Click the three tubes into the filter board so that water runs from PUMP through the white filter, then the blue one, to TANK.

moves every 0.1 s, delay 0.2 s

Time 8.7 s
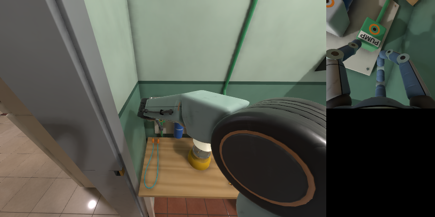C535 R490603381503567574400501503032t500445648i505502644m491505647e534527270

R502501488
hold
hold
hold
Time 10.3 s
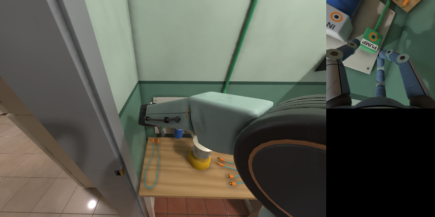C535 R492603373503568574400501503033t500443649i505502644m491505647e537523265

R500520500e500520501
R500525500e500522502
R500527500e500522503
R500524501e500521503
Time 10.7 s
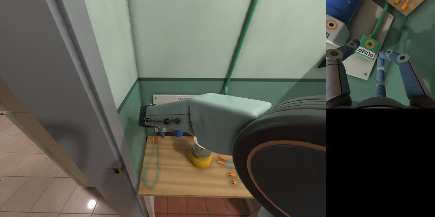C535 R492604373503568574400501503033t500443649i505502644m491505647e537523265

R500519501e501520502
R500519500e502520501
R500521500e502521502
R500522500e502521502
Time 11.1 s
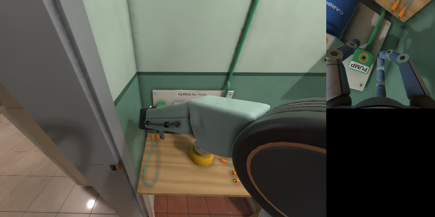C535 R492606372503568574400501503033t500443649i505502644m491505647e537524264

R500522501e502522503
R500521501e502522503
R500521500e503522502
R500520500e503521502
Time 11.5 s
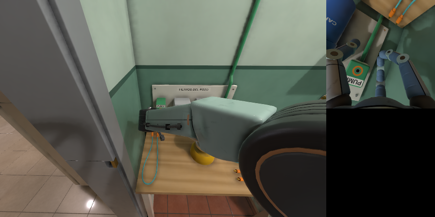C535 R492606369503568574400501503033t500443649i505502644m491505647e538523263

R500521500e503521502
R500519500e503520502
R500518500e503520502
R500518499e503519502
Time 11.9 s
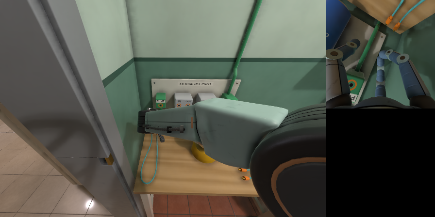C535 R491605366503568574400501503033t500443649i505502644m491505647e539522261

R500517499e503518501
R500514499e503517501
R500510499e503513500
hold
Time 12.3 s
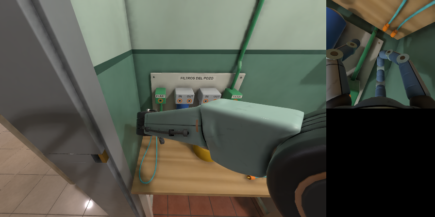C535 R491603363503567574400501503033t500443649i505502644m491505647e540521258

R500501500
hold
hold
hold
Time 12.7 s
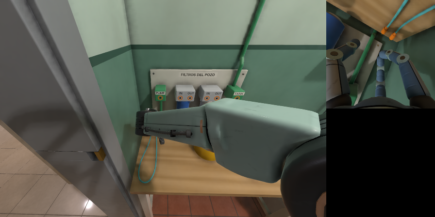C535 R491602362503567574400501503033t500443649i505502644m491505647e541521257

R499507507499500500500
R497514516498500500500
R496519522497499501500
R495520524497499501500
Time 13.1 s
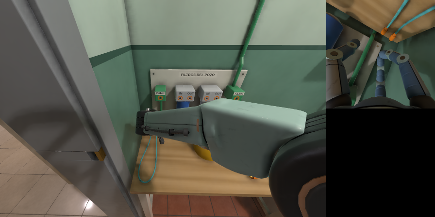C535 R491604364503568573400501503033t500443649i505502644m491505647e540522258

R496517521497500501500
R497513515498500501500
R499506508
hold
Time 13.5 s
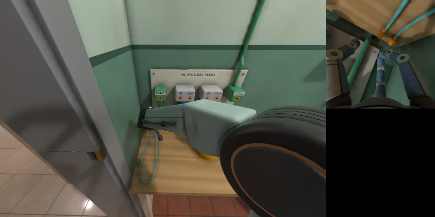C535 R489612373502572570400500502033t500443649i505502644m491505647e536527267

hold
hold
R500501500t500515500
Rt500517500
Rt500516499
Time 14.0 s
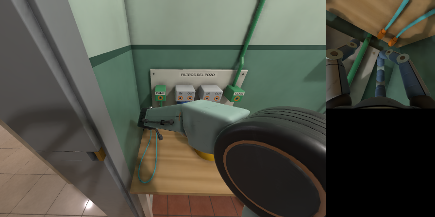C535 R489613374501572570400500502033t500443649i505502644m491505647e535529268

Rt500510498
hold
hold
hold
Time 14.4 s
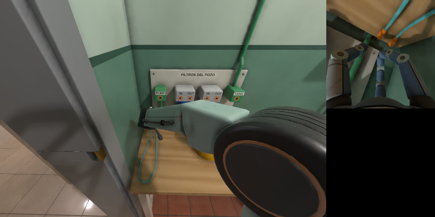C535 R489613374501572570400500502021t500461648i505502644m491505647e535529268

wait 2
R499511504500502500500
R499523508500503501500
R499528507500503501500
R500525504
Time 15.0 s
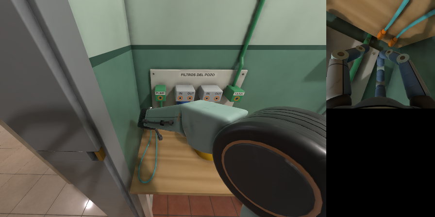C535 R489615375502572570400500503019t500464647i505502644m491505647e534530270

R500520501
R500514500
R500507500
hold
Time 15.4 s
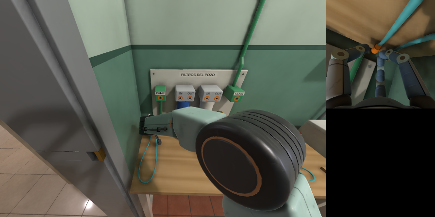C535 R489625377503572570400499506019t500464647i505502644m491505647e531534274

hold
hold
hold
hold
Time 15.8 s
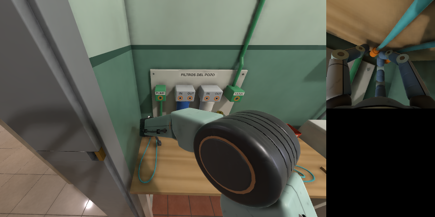C535 R488627377503572569400499506018t500464647i504502644m490505647e531535275

hold
Rt500509500
Rt500506502
Rt500513498
Rt500514496
Rt500516495
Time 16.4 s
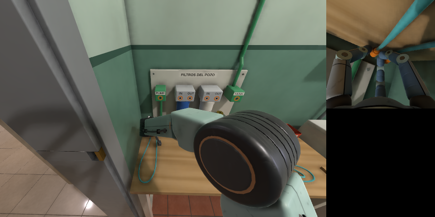C535 R488627377503572569400498506014t500470648i504502644m490505647e531535275

Rt500515494i500498500
Rt500515493i500495499
Rt500516492i499490497
Ri497489496m502498499
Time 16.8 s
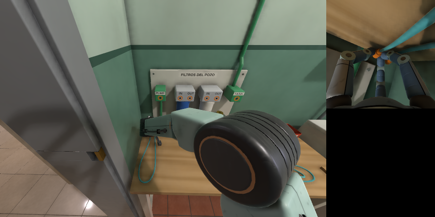C535 R489627377503572569400499506011t500480645i504507645m490506647e531535275

Rm503496499
Ri498491497m504494498
hold
hold
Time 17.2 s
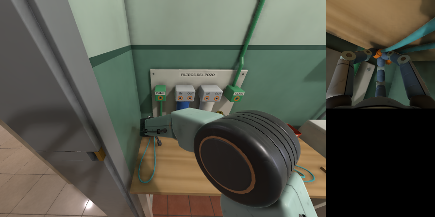C535 R489627377503572569400499506010t500481645i504508646m490507648e531535275

Rm501498499
Rm502496497
Ri498492497m502495497
R500501500m503494497
